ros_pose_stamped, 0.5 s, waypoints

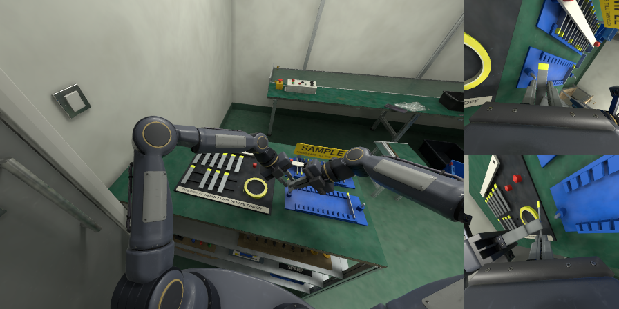R 470 -113 108, 0 67 -75, -33 -70 -63, 2. L 498 -99 92, 0 -66 -75, 31 -71 63, 21. Base. Camera 53 19 635, 69 17 -70, 24 -97 0
right_pose: {position: {x: 0.4699, y: -0.1129, z: 0.1079}, orientation: {x: -0.921, y: 0.157, z: 0.060, w: 0.351}}
right_gripper: {position: 0.0018}
left_pose: {position: {x: 0.4978, y: -0.0989, z: 0.0918}, orientation: {x: 0.924, y: 0.144, z: -0.057, w: 0.350}}
left_gripper: {position: 0.0212}
base: {forward: 0.0000, left: 0.0000, turn_left: 0.000}

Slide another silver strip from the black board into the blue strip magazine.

right_pose: {position: {x: 0.4699, y: -0.1248, z: 0.1037}, orientation: {x: -0.927, y: 0.149, z: 0.048, w: 0.340}}
right_gripper: {position: 0.0000}
left_pose: {position: {x: 0.4995, y: -0.0901, z: 0.0964}, orientation: {x: 0.926, y: 0.143, z: -0.049, w: 0.345}}
left_gripper: {position: 0.0268}
